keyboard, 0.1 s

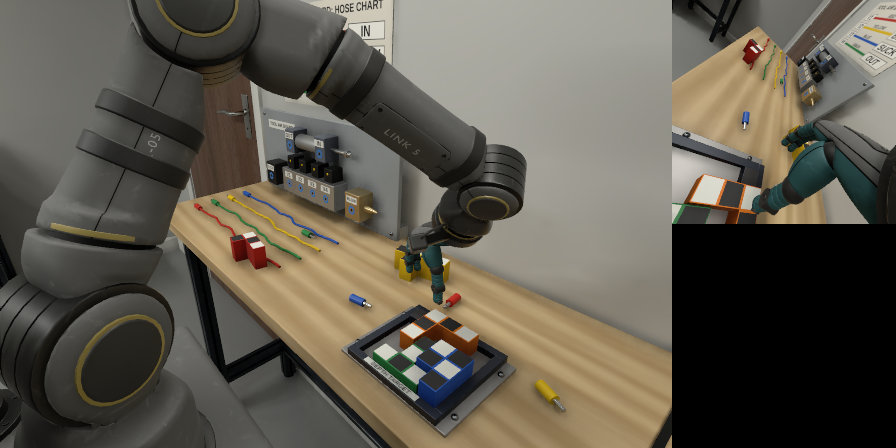R 122 322 495, 1 100 3, -25 -2 97, 71, tips 12 -3 105, 17 81 106, 3 82 106. Base. Camera 407, -1 42 91, 100 3 0

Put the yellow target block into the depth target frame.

> d2 w20 e7
